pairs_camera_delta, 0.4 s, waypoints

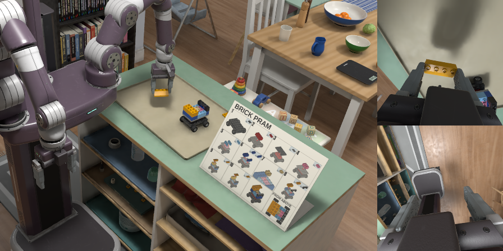R -389 147 1396, -11 78 61, -70 38 -60, 94. L -120 -157 2080, -11 78 62, 97 -5 24, 62. Base. Camera 1283, 11 -78 -61

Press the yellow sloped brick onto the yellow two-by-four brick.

R: position x=+0 y=+0 z=+0 | L: position x=+57 y=+13 z=-44 rotation rx=-3.4 ry=+20.7 rz=+16.1 grip=-10 | base forward=+0 left=+0 turn_left=+0.0
